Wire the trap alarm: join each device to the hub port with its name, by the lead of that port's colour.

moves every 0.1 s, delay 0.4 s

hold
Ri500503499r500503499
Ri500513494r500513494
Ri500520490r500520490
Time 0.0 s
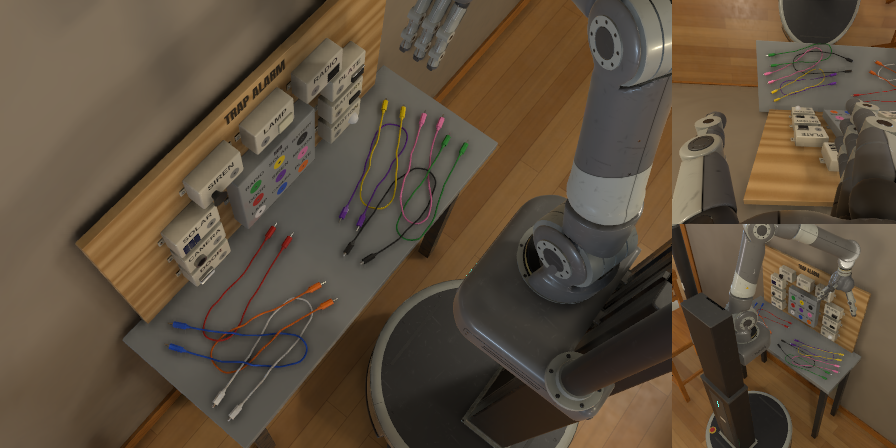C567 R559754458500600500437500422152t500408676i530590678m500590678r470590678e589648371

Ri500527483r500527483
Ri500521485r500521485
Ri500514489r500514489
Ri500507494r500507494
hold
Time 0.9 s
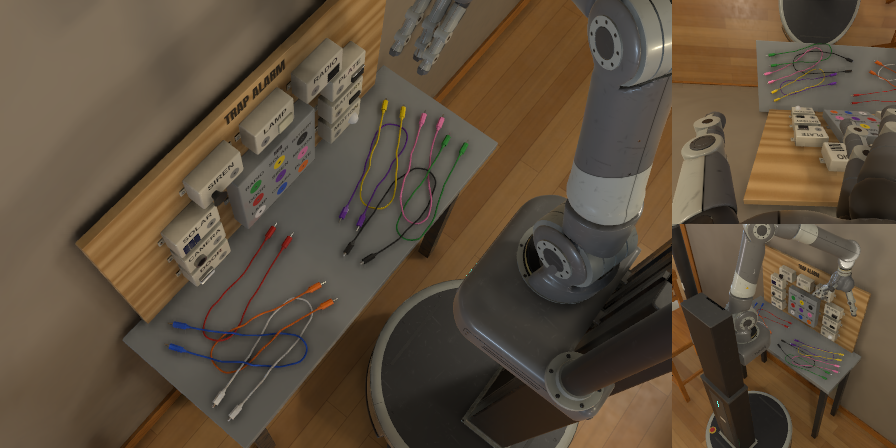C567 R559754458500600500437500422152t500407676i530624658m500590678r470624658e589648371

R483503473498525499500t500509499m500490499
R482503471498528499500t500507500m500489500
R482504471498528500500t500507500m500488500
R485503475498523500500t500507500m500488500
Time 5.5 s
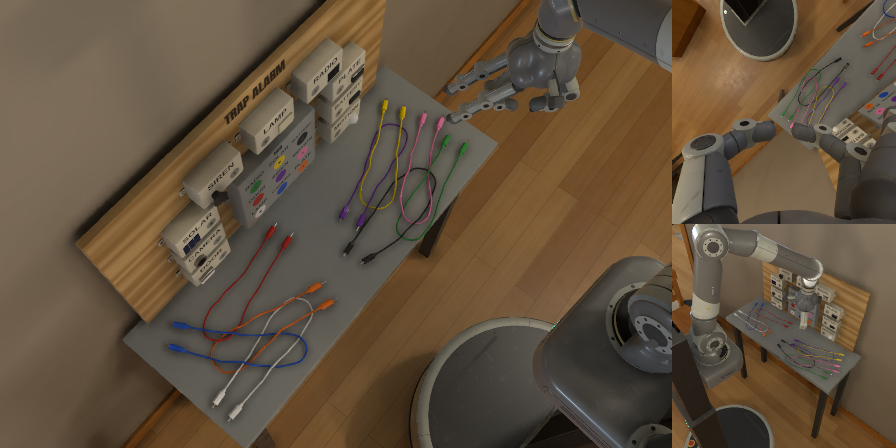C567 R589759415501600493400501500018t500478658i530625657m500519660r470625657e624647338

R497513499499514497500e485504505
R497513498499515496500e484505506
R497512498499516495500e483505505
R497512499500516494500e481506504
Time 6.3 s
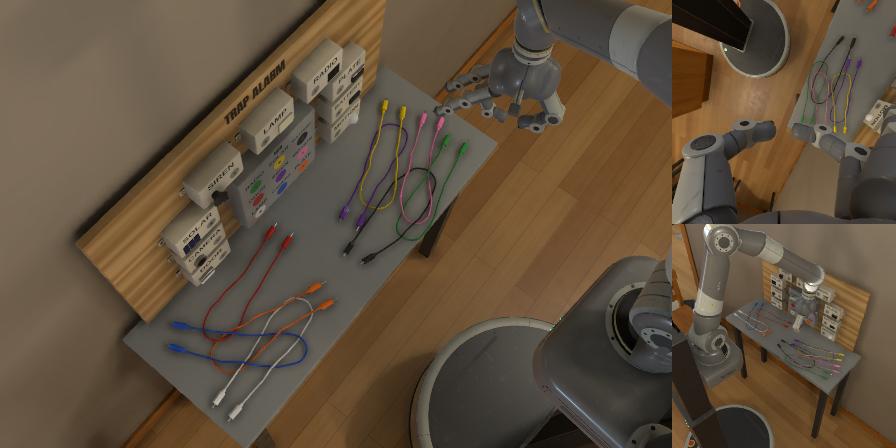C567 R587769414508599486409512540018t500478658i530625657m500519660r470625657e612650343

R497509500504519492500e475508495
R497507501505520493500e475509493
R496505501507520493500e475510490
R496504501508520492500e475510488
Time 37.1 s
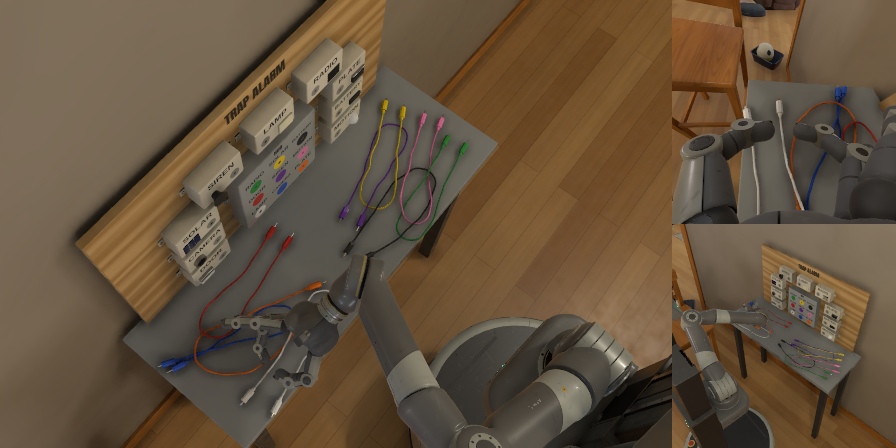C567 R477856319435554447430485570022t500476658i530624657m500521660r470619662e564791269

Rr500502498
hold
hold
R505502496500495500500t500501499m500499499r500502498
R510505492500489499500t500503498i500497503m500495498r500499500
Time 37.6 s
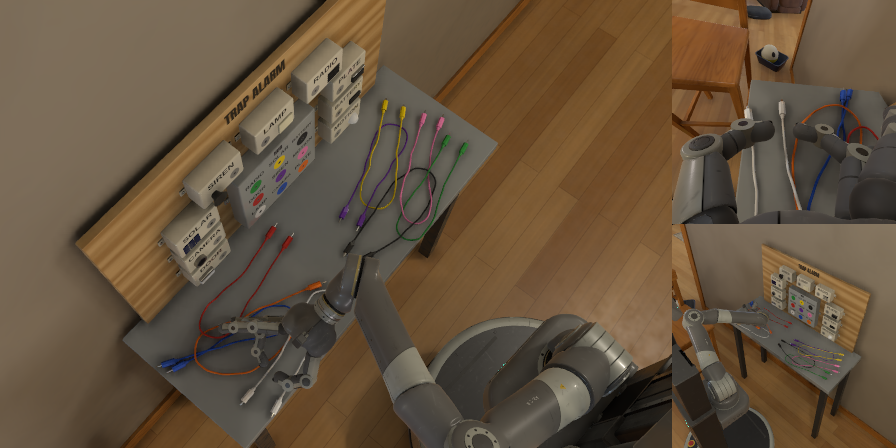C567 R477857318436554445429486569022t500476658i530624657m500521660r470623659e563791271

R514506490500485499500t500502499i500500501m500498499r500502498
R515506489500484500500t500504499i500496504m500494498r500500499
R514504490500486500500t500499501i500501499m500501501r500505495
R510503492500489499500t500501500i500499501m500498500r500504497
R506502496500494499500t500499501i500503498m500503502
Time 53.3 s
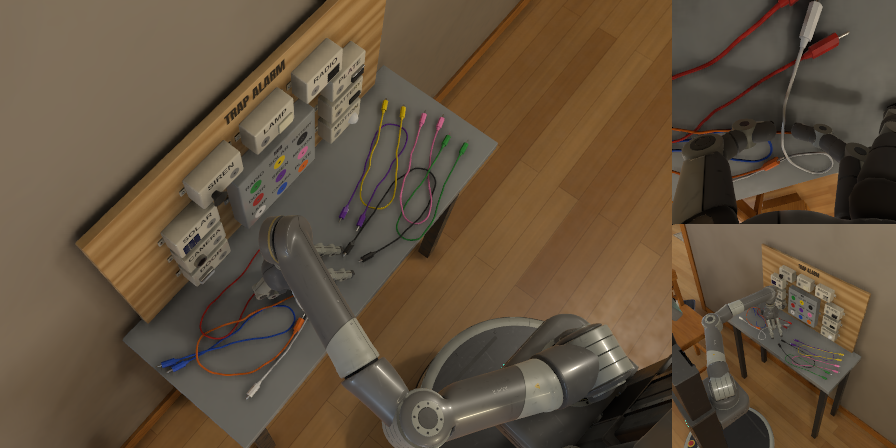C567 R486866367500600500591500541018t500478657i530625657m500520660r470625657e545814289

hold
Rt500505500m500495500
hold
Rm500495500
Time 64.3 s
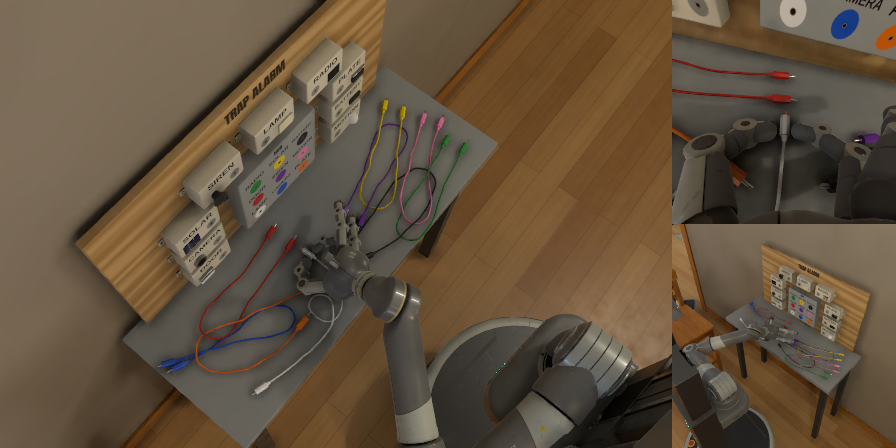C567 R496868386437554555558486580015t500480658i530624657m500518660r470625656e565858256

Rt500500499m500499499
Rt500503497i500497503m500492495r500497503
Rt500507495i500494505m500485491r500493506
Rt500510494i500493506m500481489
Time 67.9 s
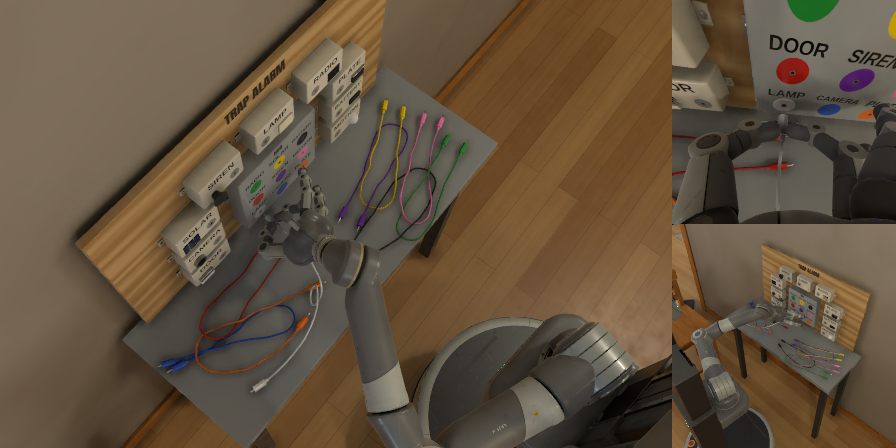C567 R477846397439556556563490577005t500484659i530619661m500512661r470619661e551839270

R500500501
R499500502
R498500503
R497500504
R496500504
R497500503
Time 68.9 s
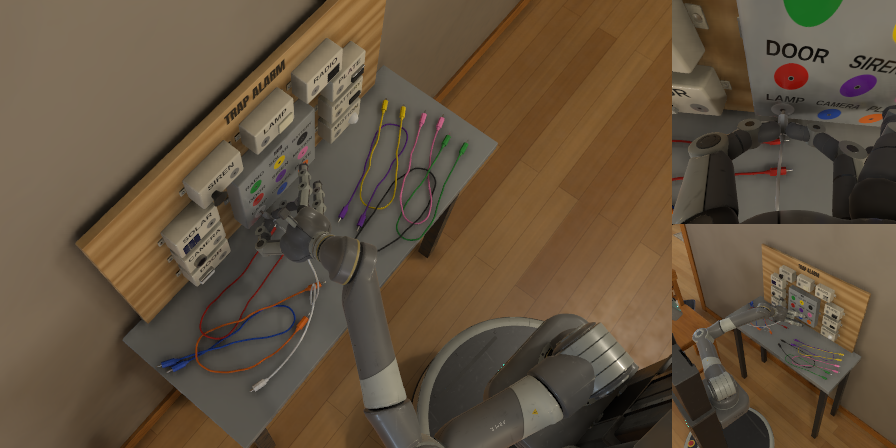C567 R475846399440556556563490577005t500484659i530624657m500512661r470624657e550839272

R498500502
R498500502
R498500502
hold
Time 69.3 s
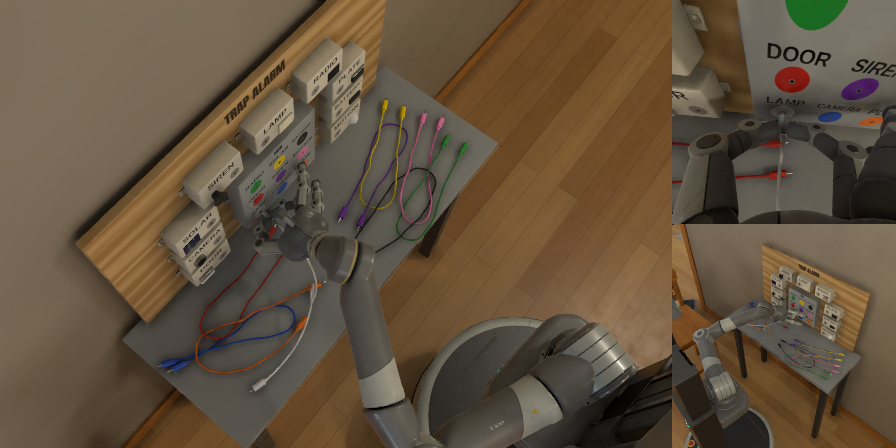C567 R475846399440556557563489577005t500484659i530624657m500512661r470624657e550839273

hold
Rt500505498i500499501m500493497r500499501
Rt500509495i500495505m500487492r500494505
Rt500514492i500493506m500480487r500493506
Rt500515490i500492506m500478485r500492506
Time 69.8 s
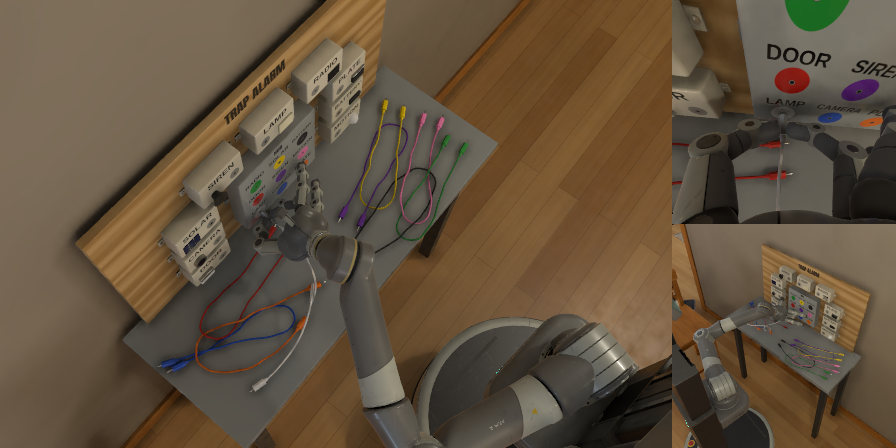C567 R474846399440556557563489577006t500484659i530624657m500512661r470624657e550839273

R499500501t500516490i500492506m500477485r500492506
R498500502t500517489i500492506m500475482r500492506
R498500503t500519488i500492506m500472480r500492505
R497501504t500520487m500471479r500492505
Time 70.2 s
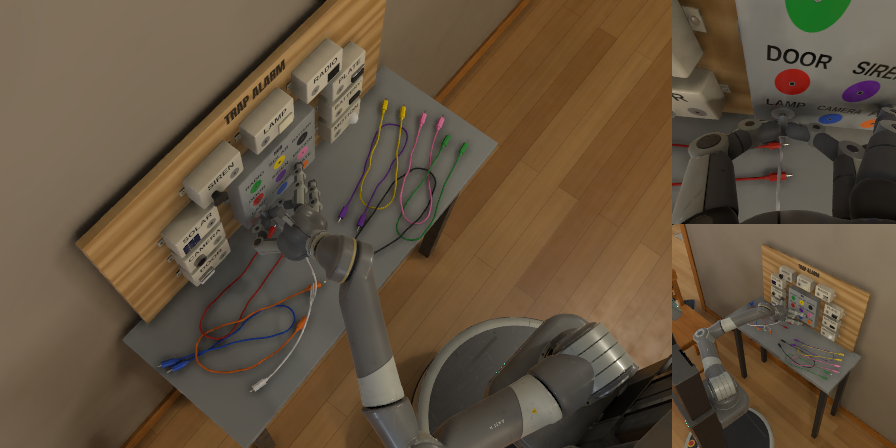C567 R474846400440556557563489577005t500484659i530619662m500512661r470619662e550839273

R496501504i500492506r500492505
R496501504r500492505
R497501503r500492504
R498501503
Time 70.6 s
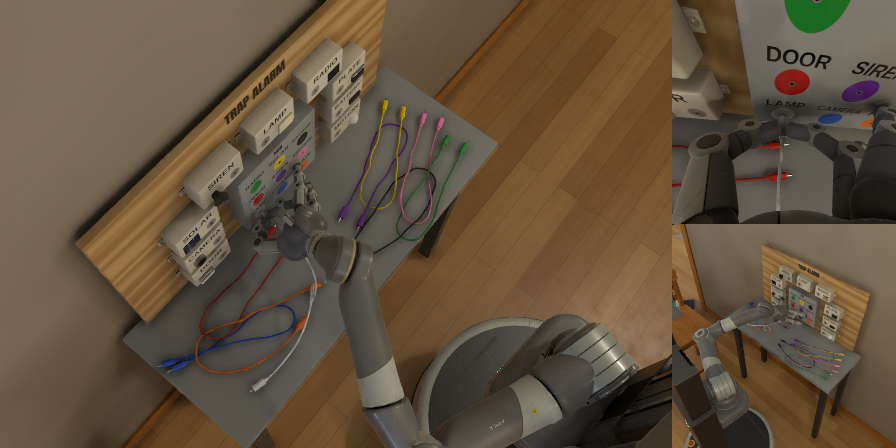C567 R474846400440556557563489577005t500484659i530617663m500512661r470609669e550839273

Rr500495502
hold
R498501503
hold
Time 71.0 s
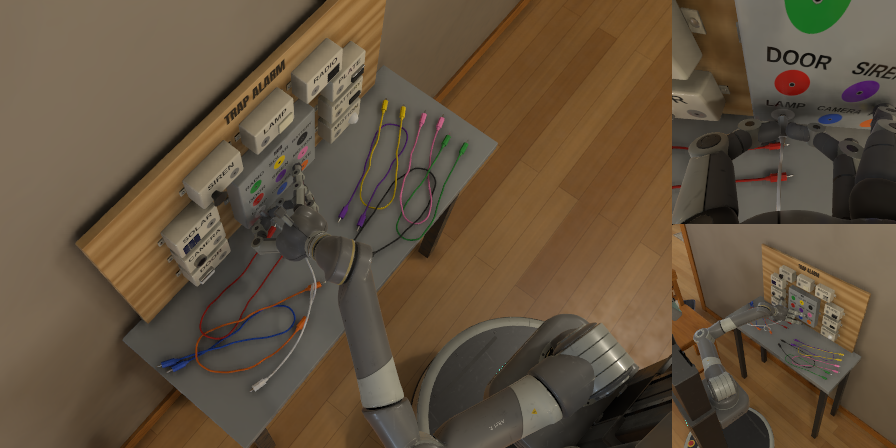C567 R474846400440556558564489576005t500484659i530617664m500512661r470599674e550839273

hold
R499501502t500511494i500496503m500484491
R500501501t500499500i500501500m500499500
R501501500t500498500m500501500
Rt500497500m500503500
Rt500496500i500499501m500505500
R501500500t500493500i500501499m500509500r500508496
R503500498t500495499i500504496m500507499r500516491
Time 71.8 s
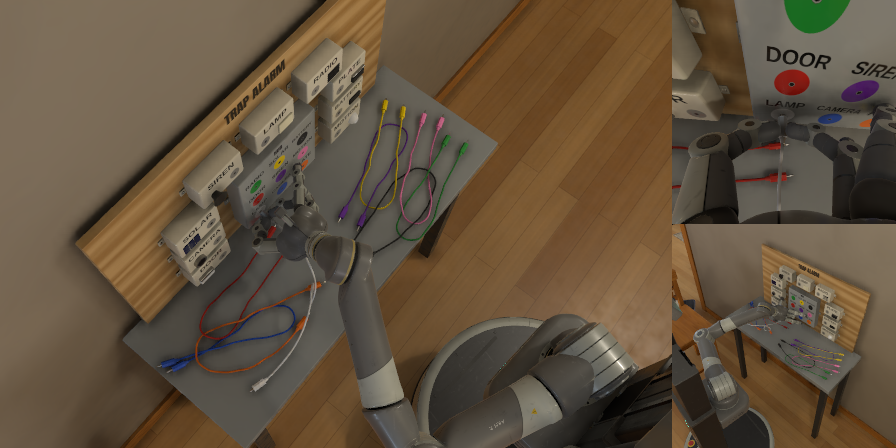C567 R474846400440555558564489576005t500483659i530617663m500512661r470596676e550839273

R505501496500500501500t500497499i500505495r500517490
R507503494502499504500i500506495r500516490
R508505493505498507500r500512491e510527487
R507507495508498509500i500502498r500510492e512541490
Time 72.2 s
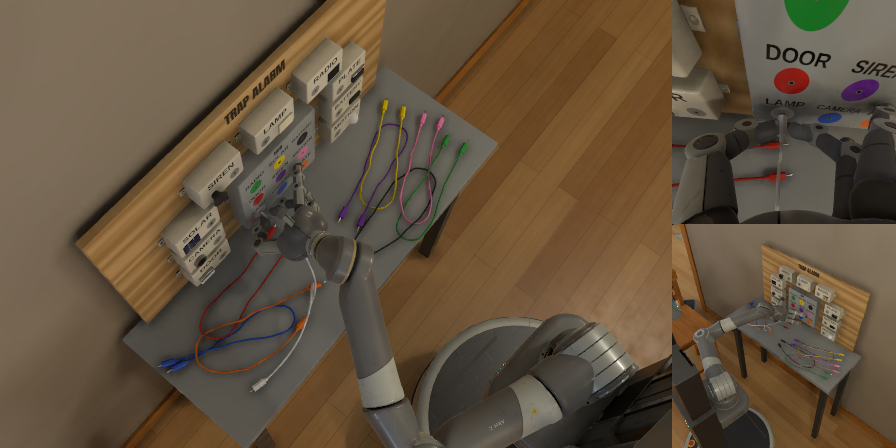C567 R474846400440556557563489577015t500479659i530618663m500517661r470597675e550839273

R504507496508499510500e513545494
R502504499505499507500i500501499r500504497e509529497
R501501500i500505496
Ri500505496
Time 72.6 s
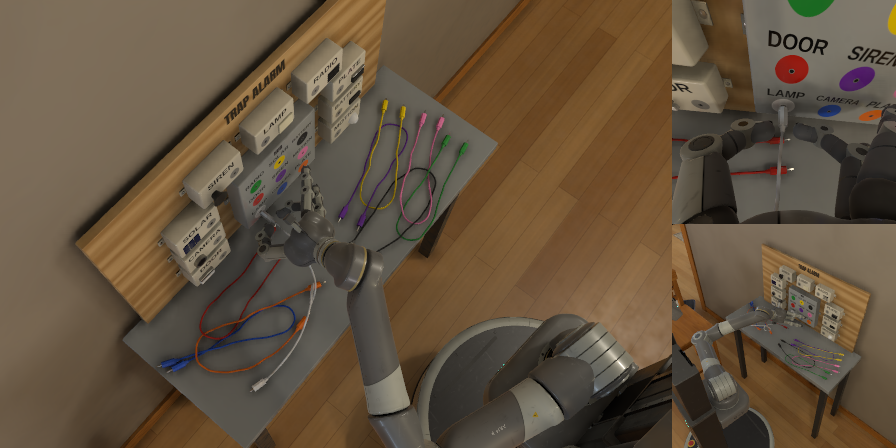C567 R477847397436550558563490577022t500476658i530624657m500521660r470618663e553845269

Ri500502498
hold
hold
Rt500505500m500495500
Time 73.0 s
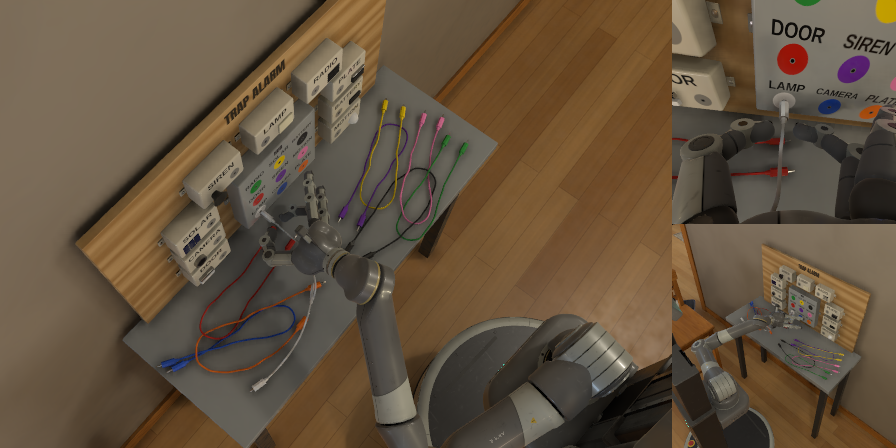C567 R478849396431539561562490578022t500476658i530623659m500521660r470625657e556857267

R499500500501500500500
Rm500495500
Rt500504500m500495500
R501499500m500495500
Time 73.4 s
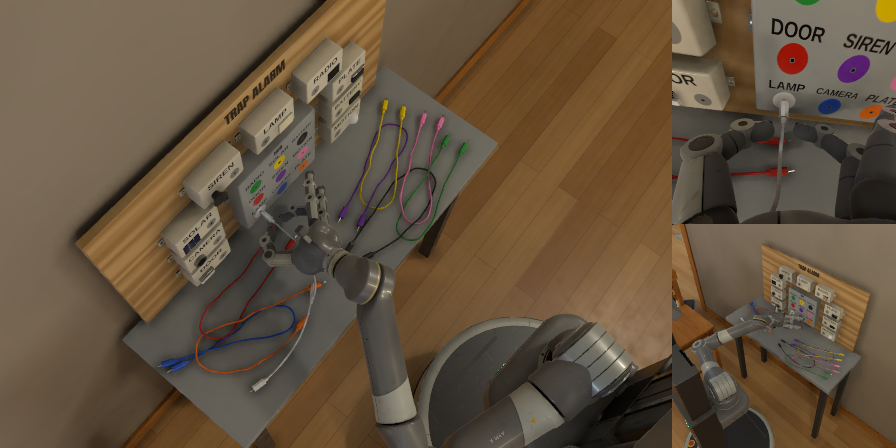C567 R478849396431539561562490578022t500476658i530623659m500521660r470624657e556857267

Rt500503500m500495500
Rt500504500m500495500
Rt500504500m500495500
R498500502t500504500m500495500
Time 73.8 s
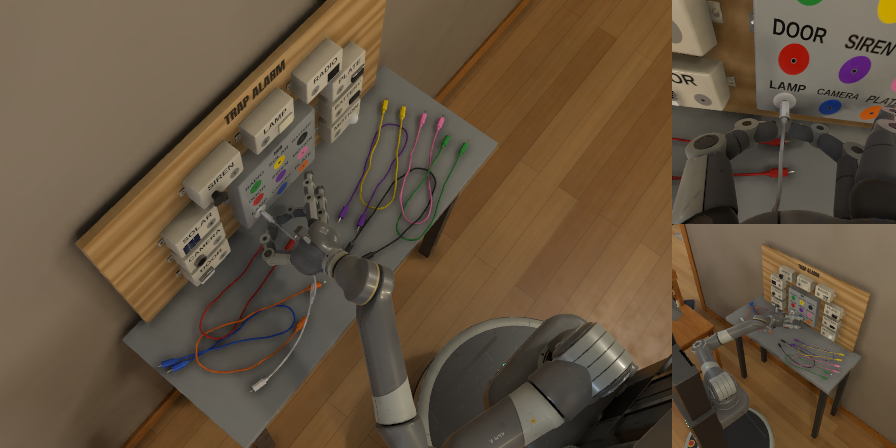C567 R478849396431539561562489578012t500481658i530622659m500516660r470624657e556858267

R496500503t500505500m500495500
R494500504m500500499
R493499505t500503498i500502498m500494497
R492500507t500507495i500499501m500484491r500497503
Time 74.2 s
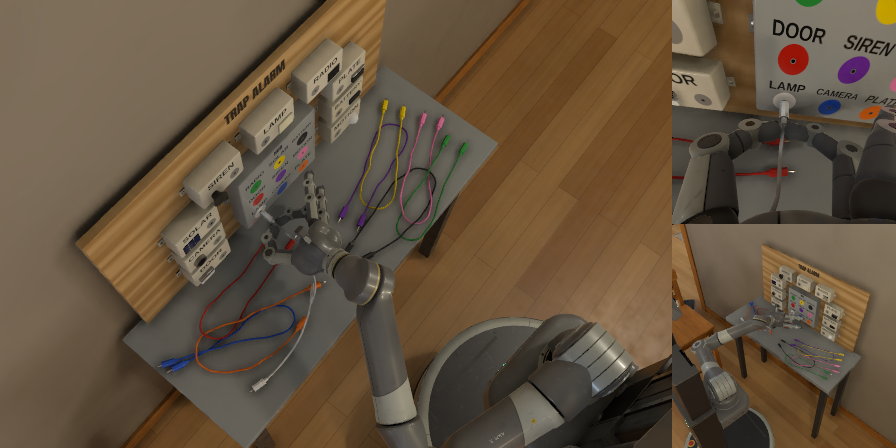C567 R478849396431538561562489578002t500485658i530622659m500510660r470624657e557857267

R492500507t500512492i500495504m500476485r500493506
R491501507t500514492i500492506m500475484r500491508
R490502507i500491507r500492506
R490501508i500492506r500491506
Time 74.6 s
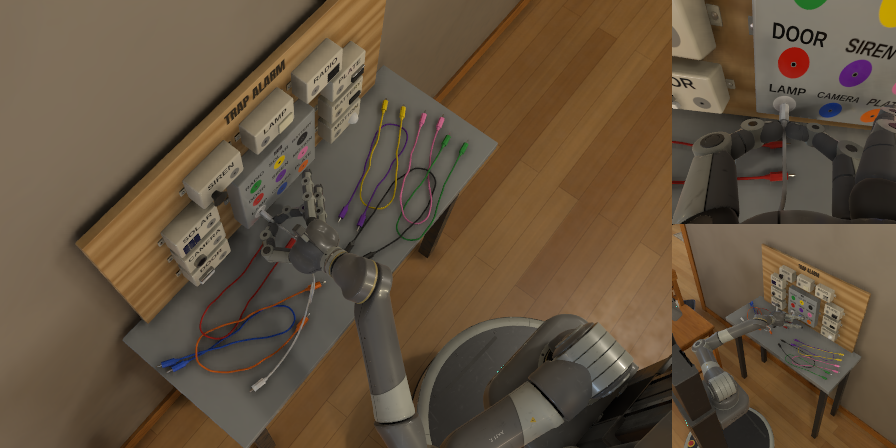C567 R477849397431538561562489577001t500487658i530622659m500511661r470624657e556857268

Ri500492505r500494504
R491501507
R493501505i500495503r500502499
R496501503i500493504
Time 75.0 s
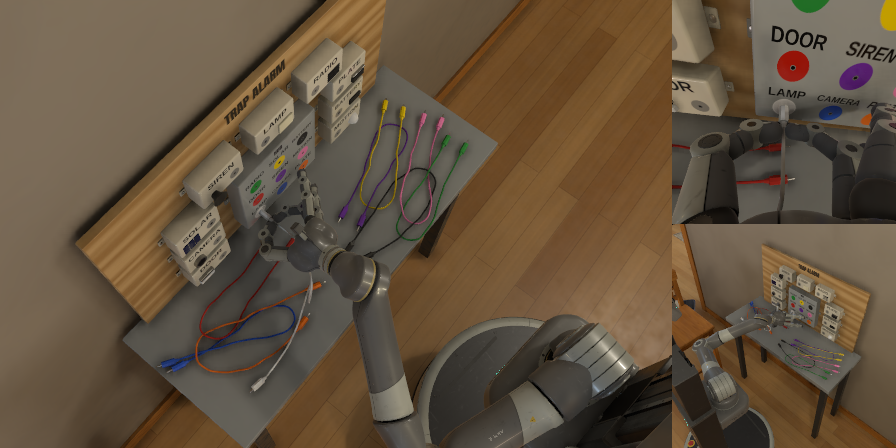C567 R476848398431538561562489577001t500486657i530614665m500511659r470615665e555857269

R499501501
hold
hold
R498502502i500498501
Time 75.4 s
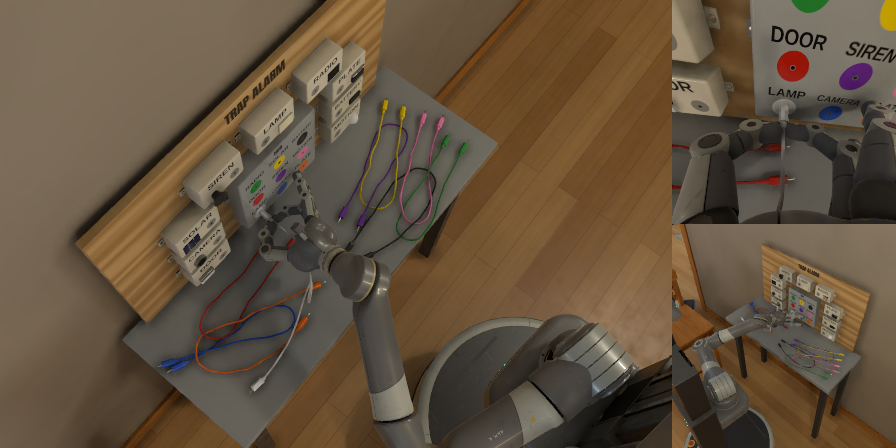C567 R476848398431538561562489577001t500486657i530606671m500511659r470604673e555857269

hold
hold
hold
hold
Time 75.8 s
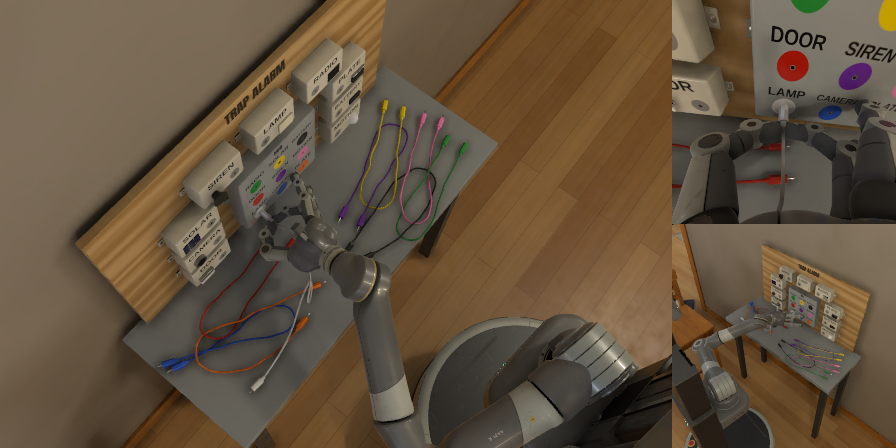C567 R476848398431538561562489577001t500486657i530600674m500510660r470607671e555856268

hold
hold
hold
hold
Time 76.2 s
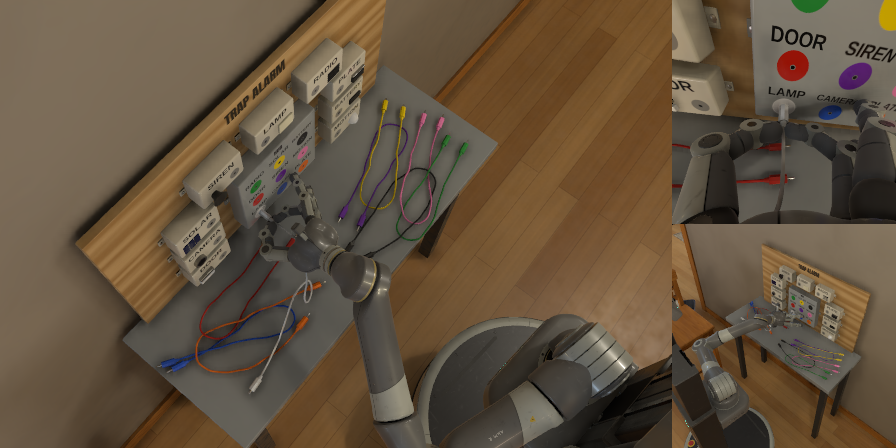C567 R476848398431538561562489577001t500486657i530599675m500510660r470607671e555856268

hold
hold
R499501500t500514492i500499500
Rt500509494i500506497m500483489r500505497
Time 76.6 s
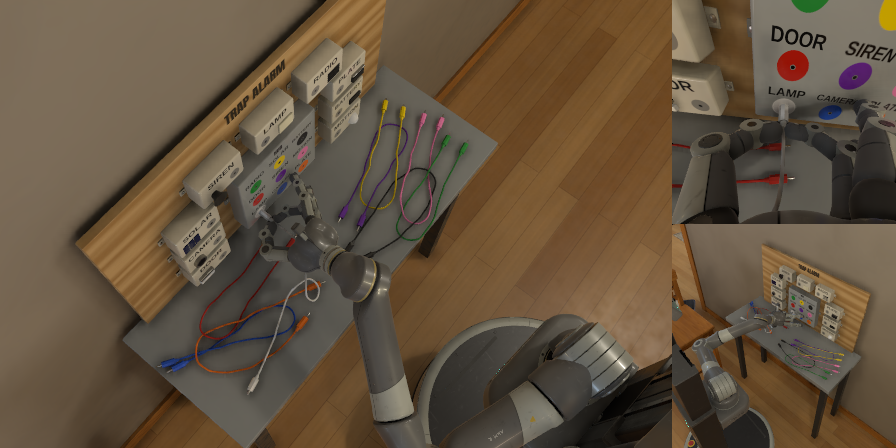C567 R476848398431538561562489577001t500486657i530599675m500510660r470607671e555856268

R500501500t500499498i500516490m500497496r500510493
Rt500493500i500521486m500508499r500515488
R500501499t500491501i500519486m500510500
R503500498t500492501i500512490m500511501r500508493
R512497490499500499500t500496501i500506495m500505501
R523493481498501497500t500499500m500501500r500502498e511490480
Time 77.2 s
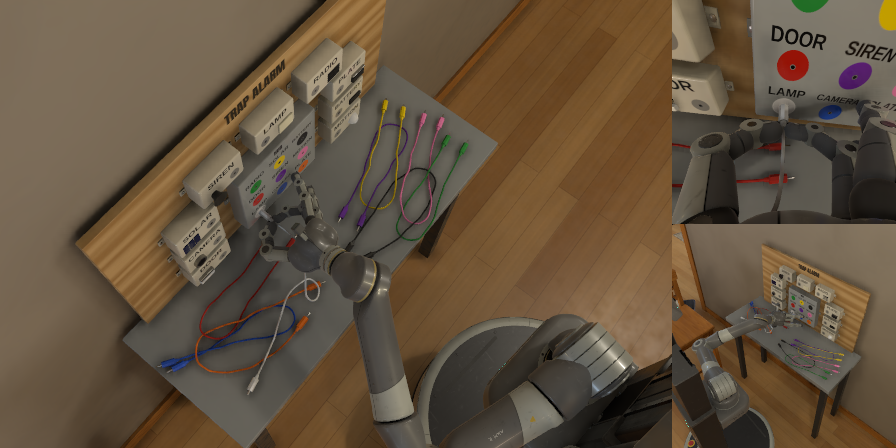C567 R476848398431538561562489577001t500486657i530605672m500510660r470611668e555856268

R532484471494501493500e512467474
R536479465489500488500e512439473
R534478464486499485500
R528481466484498483500
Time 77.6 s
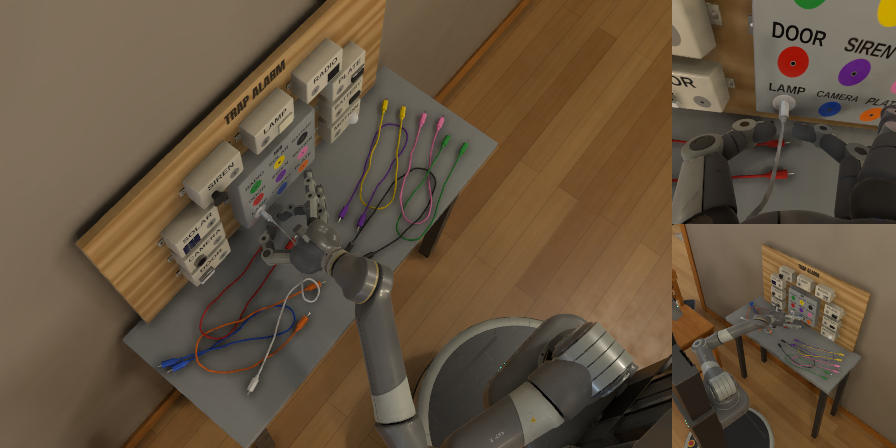C567 R478848396431539561562489578019t500478658i530624658m500520660r470624658e557856266

R524482466484496482500e512431496
R522482463483494480500e513435502
R521484459482492479500e519429506
R518485454483487477500e525427509
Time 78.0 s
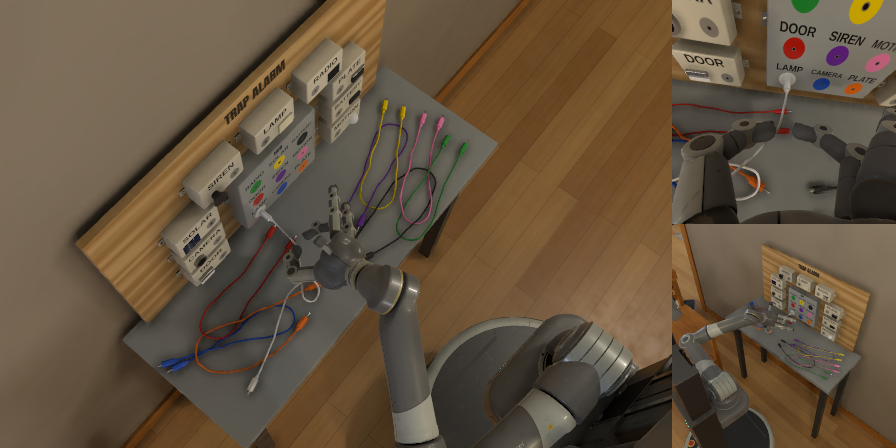C567 R493841381438556554561491579019t500478658i530625657m500520660r470624657e563835255

R514487450485482477500e527432514
R507490449488477478500e525441517
R500493449491473479500
R491497452495469482500
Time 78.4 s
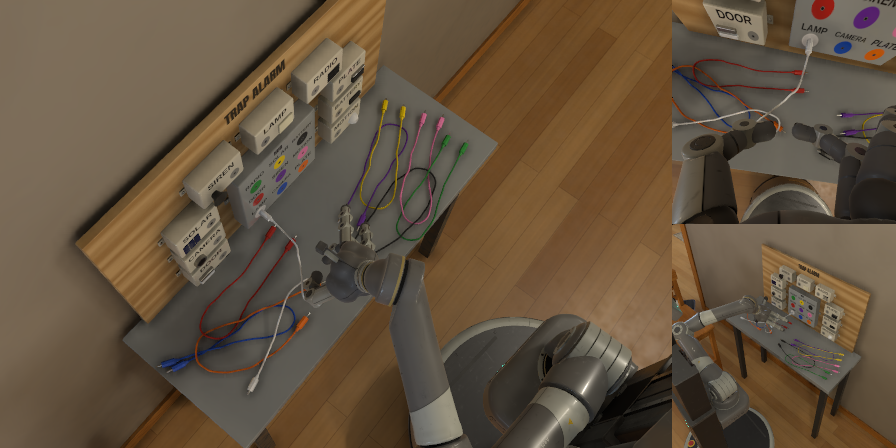C567 R504835365454582533551495586019t500478658i530625657m500520660r470625657e570806254

R484501455497466485500
R477504459499465488500
R470507464501464491500
R464512469502464495500e485500515
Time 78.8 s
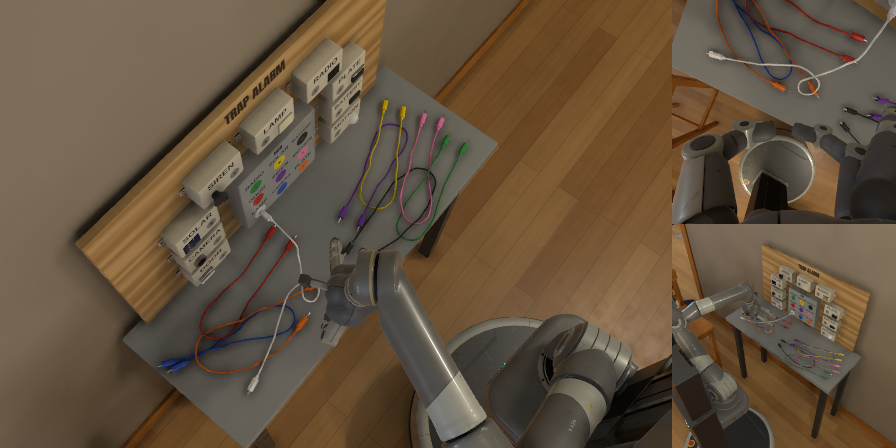C567 R508831342477597507520498598019t500478658i530625657m500520660r470625657e581781259

R459516475501465497500e479507514
R456523480502466499500e475512514
R455529485502468501500e475517512
R459536491502473503500e477521507
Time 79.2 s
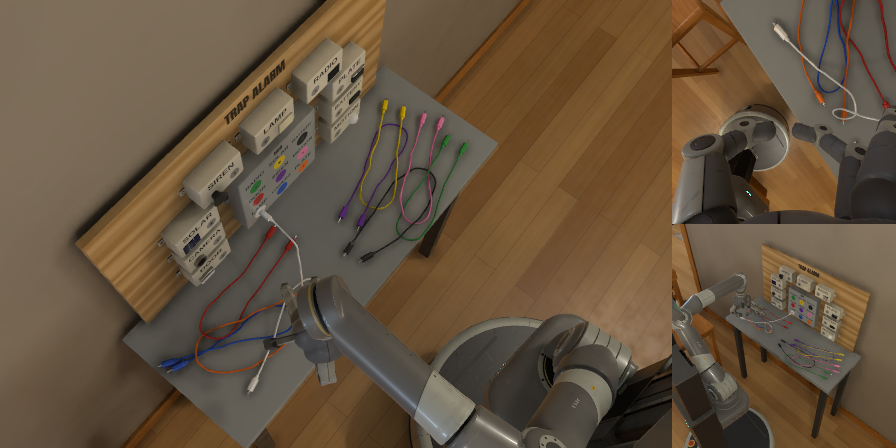C567 R499833324496600499467499594019t500478658i530625657m500520660r470625657e582772267

R465539497503478505500
R475535500502484505500
R484527502501491505500
R492515503501496504500
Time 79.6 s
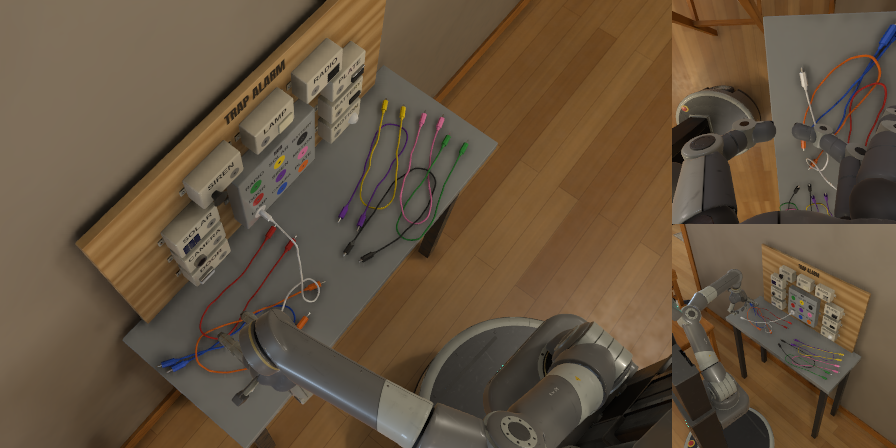C567 R480843314499600502424498565019t500478658i530625657m500520660r470625657e571778273

hold
hold
hold
hold
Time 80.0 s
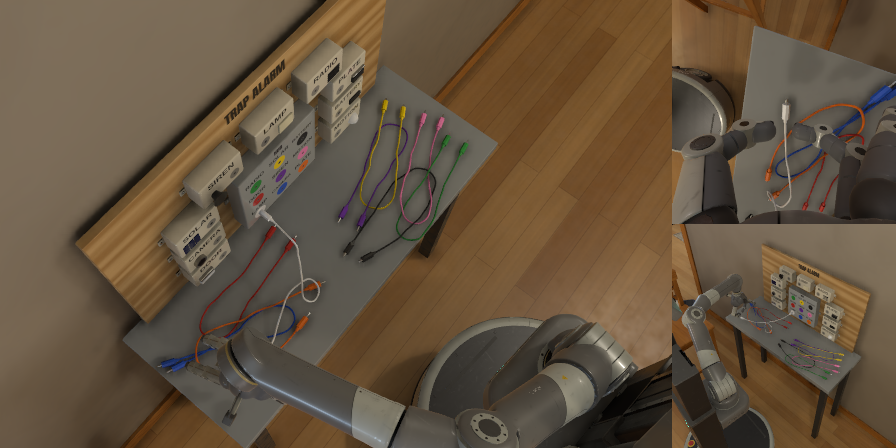C567 R469857313494600504410493543019t500478658i530625657m500520660r470625657e565784274

R502500504493500504500
R504501508486499508500
R506501512479498511500e507474522
R506502513474498514500e505472533
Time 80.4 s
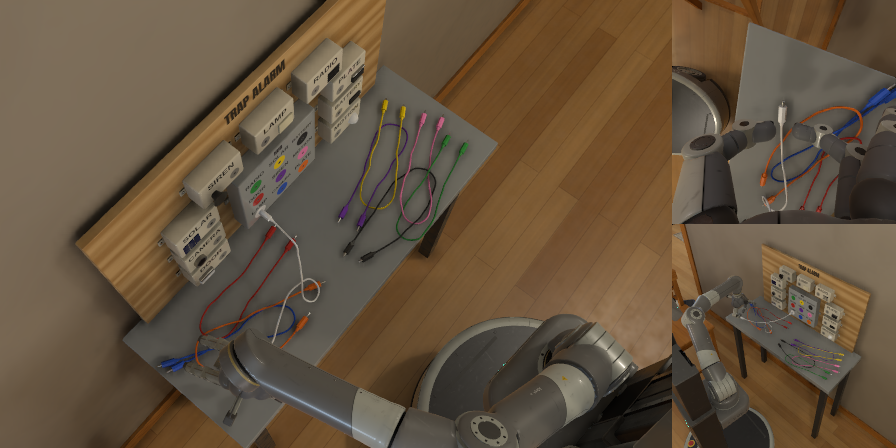C567 R468858313492600504410491542019t500478658i530625657m500520660r470625657e565785274

R507503515470498516500e502472545
R508503516469497517500e497478553
R507503514471497517500e492488553
R506502512473497515500e488498549
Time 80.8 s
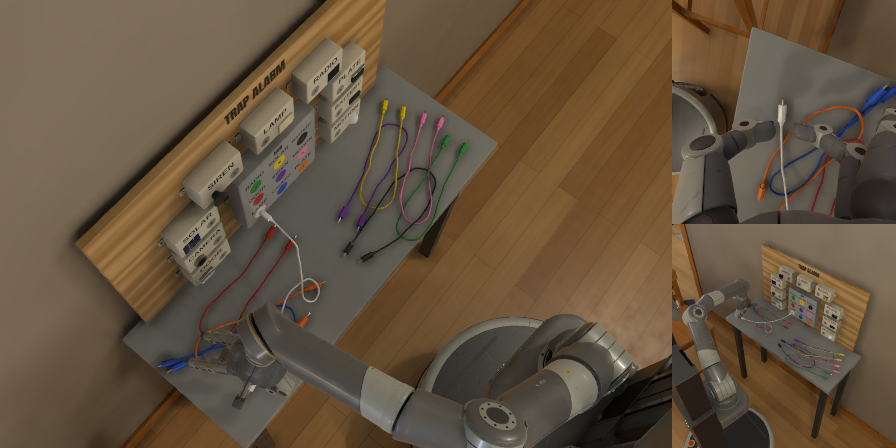C567 R469859315482597485410490543019t500478658i530625657m500520660r470625657e567778279

R505502510479498512500
R503502508485499509500
R502501503491499504500
hold
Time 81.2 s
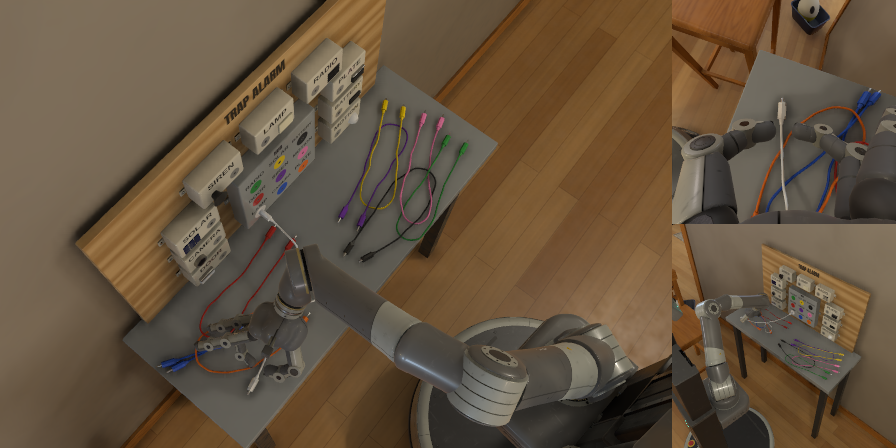C567 R471860321463575445411487544019t500478658i530625657m500520660r470625657e566768300

R500500500
R500499501500500500500
R500500501
hold
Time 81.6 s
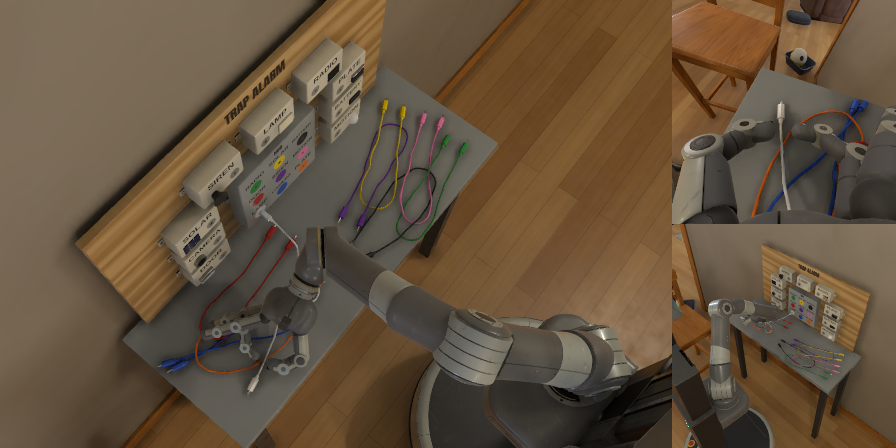C567 R473860323456554429412486545019t500478658i530625657m500520660r470625657e562770313

hold
R497504494
R494508488
R492512484500499501500
